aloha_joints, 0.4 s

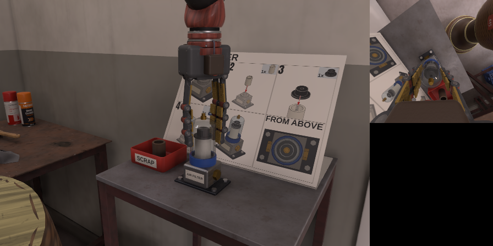R joints -14 5 35 102 0 38 113, 504 120 112, 0 0 -100, -99 16 0, 52. Torso joints 249. Camera 154 -320 305, 54 79 -29, 82 -57 0
[-0.247, 0.083, 0.613, 1.772, -0.002, 0.667, 1.980, 0.39, 0.249]

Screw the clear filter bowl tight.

[-0.249, 0.087, 0.612, 1.768, -0.003, 0.668, 2.001, 0.58, 0.249]
